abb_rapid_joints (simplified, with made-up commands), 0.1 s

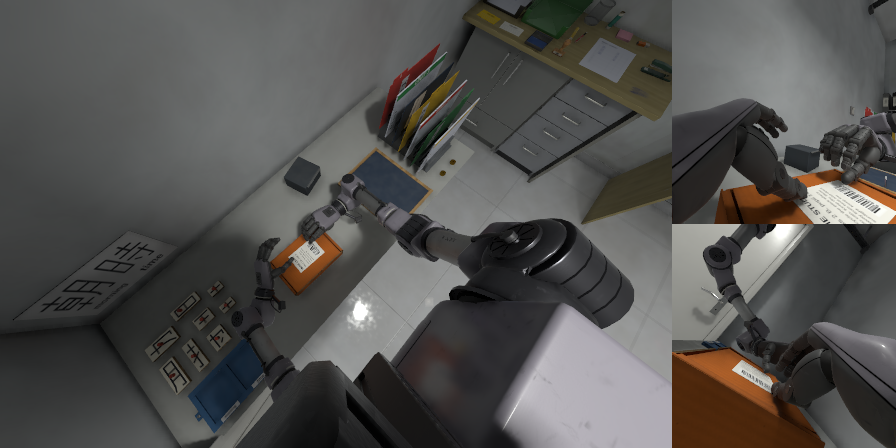R joints 13 14 56 104 -95 -110, 402 -128 100, 5 81 -59, 3 59 81, 16, tips 15 31 124, 22 62 126, 5 62 126, -12 63 122, -32 64 110. L joints 0 -4 72 105 -56 -73, 442 -25 119, 18 -91 -38, -76 12 -64, 78, tips 15 0 125, 25 -93 125, 5 -93 125, -15 -93 122, -38 -92 108. Torso joints 616. Base. Camera 196 -38 901, 22 -23 -95, -73 -69 0
T_ROB_R: MoveAbsJ [13.2,13.6,56.4,103.5,-94.5,-109.8], v10, fine, tool0;
T_ROB_R: g_MoveTo 15.7;
T_ROB_R: Set_thumb [15.1,31.5,124.2];
T_ROB_R: Set_index [21.8,62.1,125.5];
T_ROB_R: Set_middle [5.0,62.4,125.5];
T_ROB_R: Set_ring [-12.2,63.1,121.8];
T_ROB_R: Set_little [-31.5,63.6,109.7];
T_ROB_L: MoveAbsJ [0.1,-4.1,72.0,104.6,-55.8,-72.9], v10, fine, tool0;
T_ROB_L: g_MoveTo 78.0;
T_ROB_L: Set_thumb [15.1,0.0,124.8];
T_ROB_L: Set_index [24.7,-92.8,125.5];
T_ROB_L: Set_middle [5.0,-93.1,125.2];
T_ROB_L: Set_ring [-14.9,-93.3,121.9];
T_ROB_L: Set_little [-37.6,-92.2,107.6];
Set_torso [616.2];
Set_base [0.0,0.0,0.0];

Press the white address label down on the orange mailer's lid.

T_ROB_R: MoveAbsJ [8.7,17.5,68.2,108.1,-93.3,-102.5], v500, fine, tool0;
T_ROB_R: g_MoveTo 20.6;
T_ROB_R: Set_thumb [14.1,27.5,125.2];
T_ROB_R: Set_index [21.6,62.3,124.8];
T_ROB_R: Set_middle [5.0,62.5,124.8];
T_ROB_R: Set_ring [-12.7,63.4,121.8];
T_ROB_R: Set_little [-31.8,63.5,109.7];
T_ROB_L: MoveAbsJ [-3.5,-2.7,83.0,101.0,-54.7,-64.2], v500, fine, tool0;
T_ROB_L: g_MoveTo 79.8;
T_ROB_L: Set_thumb [14.1,1.0,123.8];
T_ROB_L: Set_index [24.8,-93.0,125.5];
T_ROB_L: Set_middle [5.0,-93.3,125.2];
T_ROB_L: Set_ring [-15.0,-93.4,121.9];
T_ROB_L: Set_little [-37.9,-92.3,107.6];
Set_base [-0.1,-0.1,0.0];
